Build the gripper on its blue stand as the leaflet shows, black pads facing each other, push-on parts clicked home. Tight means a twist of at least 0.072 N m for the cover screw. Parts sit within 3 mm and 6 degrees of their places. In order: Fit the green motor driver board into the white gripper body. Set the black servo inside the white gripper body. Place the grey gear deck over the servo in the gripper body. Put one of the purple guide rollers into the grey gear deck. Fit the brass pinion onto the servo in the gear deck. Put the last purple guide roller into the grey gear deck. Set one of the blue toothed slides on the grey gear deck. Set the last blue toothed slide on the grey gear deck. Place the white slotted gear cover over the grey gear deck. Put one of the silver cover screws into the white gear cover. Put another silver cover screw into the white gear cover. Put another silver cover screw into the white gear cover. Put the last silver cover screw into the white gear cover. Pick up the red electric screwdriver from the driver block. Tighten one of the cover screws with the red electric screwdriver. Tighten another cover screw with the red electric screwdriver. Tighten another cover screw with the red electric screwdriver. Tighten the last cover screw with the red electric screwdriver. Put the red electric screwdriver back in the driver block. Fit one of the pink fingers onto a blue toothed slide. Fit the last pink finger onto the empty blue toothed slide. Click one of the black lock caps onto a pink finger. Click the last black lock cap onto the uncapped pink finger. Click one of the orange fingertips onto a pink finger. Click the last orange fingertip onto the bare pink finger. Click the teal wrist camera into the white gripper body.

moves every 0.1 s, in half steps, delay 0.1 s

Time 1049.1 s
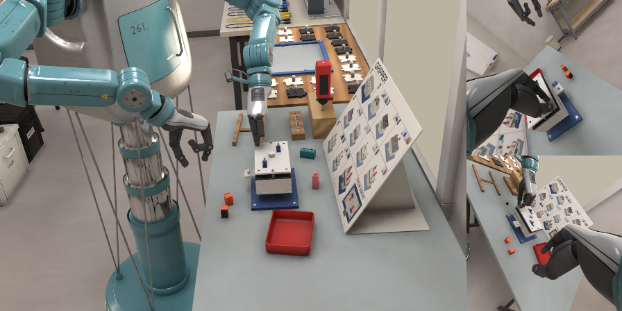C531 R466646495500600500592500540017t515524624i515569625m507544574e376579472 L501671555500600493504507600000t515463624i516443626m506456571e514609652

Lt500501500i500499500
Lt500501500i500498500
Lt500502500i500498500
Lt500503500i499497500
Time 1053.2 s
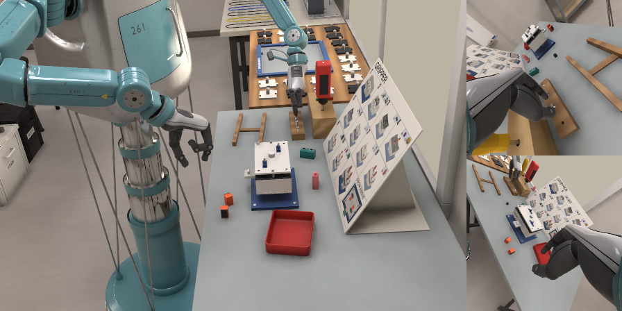C531 R466646495501600500592500540017t515524624i515569625m507544574e376579472 L533688628500600500503500600012t515472625i516434625m506456574e505592694

L502522501
L500514500
hold
hold
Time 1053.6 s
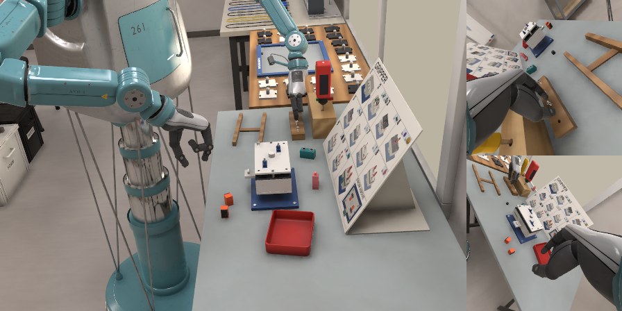C531 R466646495500600500592500540017t515524624i515569625m507544574e376579472 L534691628500600500503500600012t515472625i516434625m506456574e505594693

Lt500495500i499502500
Lt501493500i500504500
Lt500493500
Lt500494500i500504500
Lt500495499i500504500
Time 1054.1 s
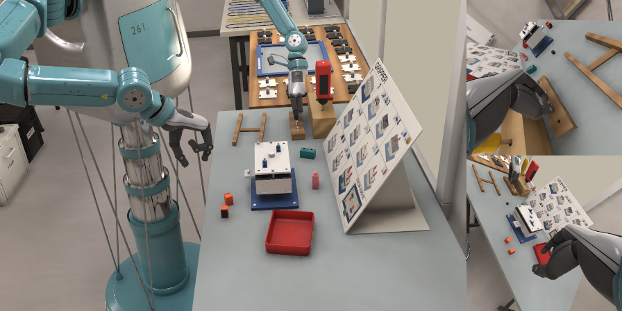C531 R466646495500600500592500540017t515524624i515569625m507544574e376579472 L534691628500600500503500600004t515466625i515437625m506456574e505595693

Lt500495499i500504500
Lt500495500i501505500
Lt500501500i500501500
Lt500500499i500502499m500500499
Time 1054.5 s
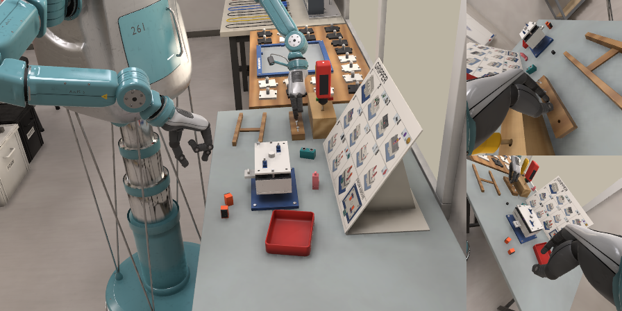C531 R466646495500600500592500540017t515524624i515569625m507544574e376579472 L534691628500600500503500600000t515462625i516441626m506456574e505594693

Lm500500498
Lt500496499i500503499m500500497
hold
hold
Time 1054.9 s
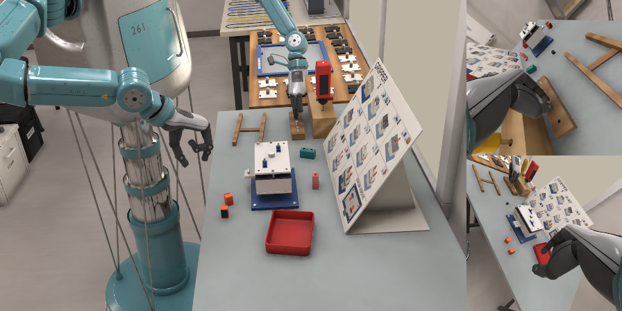C531 R466646495500600500592500540017t515524624i515569625m507544574e376579472 L534691628500600500503500600000t515462624i516442625m506456572e505594693

L500492500
L500482500
L500476500e504478507
L498474501
